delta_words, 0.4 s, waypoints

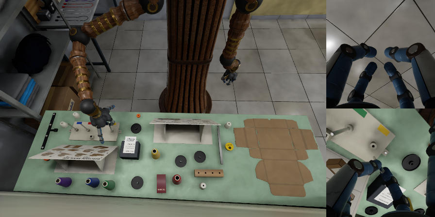R -421 1055 447, 3 100 7, 99 -2 -17, 3, tips 0 -11 179, 126 0 173, 0 12 179, -126 0 172. L 614 1550 1120, 0 100 0, -100 0 6, 30, tips 0 24 178, 25 0 179, 0 -25 179, -25 0 179. Base. Camera 1975, -4 89 46, 100 5 0

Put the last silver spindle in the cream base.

R left 10 up 1 tipaway 6 cw 10 tipright 2 close 3t500506497i506500495m500491495r504500502 L right 0 open 1t500501500i500500500r500500500 B500500500
